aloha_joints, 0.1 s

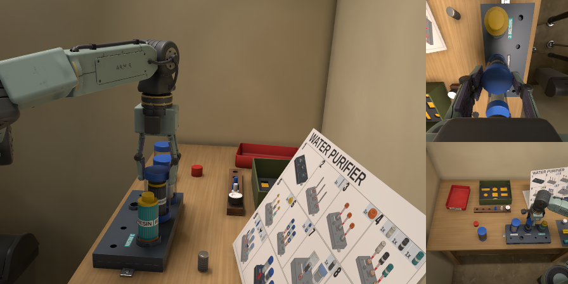R joints 78 112 -71 123 119 -93 156, 583 -59 144, 0 0 -100, -96 28 0, 56. Torso joints 608. Base. Camera 530 -863 459, 20 94 -29, 98 -20 4
[1.355, 1.961, -1.233, 2.146, 2.079, -1.621, 2.725, 0.46, 0.608, 0.000, 0.000, 0.000]

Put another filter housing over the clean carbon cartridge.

[1.355, 1.960, -1.235, 2.148, 2.077, -1.619, 2.725, 0.57, 0.608, 0.000, 0.000, 0.000]
